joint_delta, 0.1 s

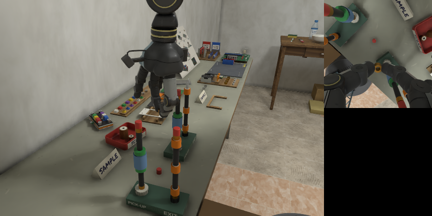R joints -44 49 -7 116 8 13 62, 517 351 220, 6 -2 -100, 86 -50 6, 10, tips 0 -18 175, 30 102 173, 0 15 178, -30 102 173. Torso joints 777. Camera 180 830 499, 51 -74 -43, -82 -57 0

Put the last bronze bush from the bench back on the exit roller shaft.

R523447492538498515489490t500508497i500495503m500486495r500495502
